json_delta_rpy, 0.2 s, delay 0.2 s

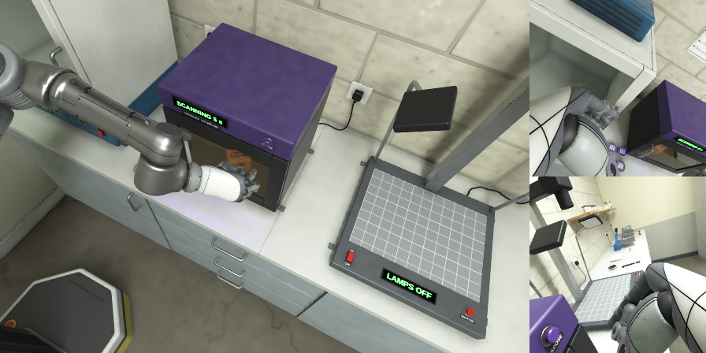R 600 -648 381, 79 -18 -59, -17 -98 8, 0, tips 23 48 87, 19 52 135, 7 47 80, -11 43 71. L 468 27 609, 12 -85 -51, -88 -33 35, 104, tips 9 10 133, 25 -112 135, 6 -113 135, -11 -113 131. Camera 221 -808 1021, 51 17 -84, 44 -89 9

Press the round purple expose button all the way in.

{"right": {"position": {"x": -6.3, "y": -1.3, "z": 0.3}, "rotation": {"roll": 0.0, "pitch": -0.1, "yaw": -0.9}}, "left": {"position": {"x": 0.6, "y": 0.2, "z": -0.1}}}
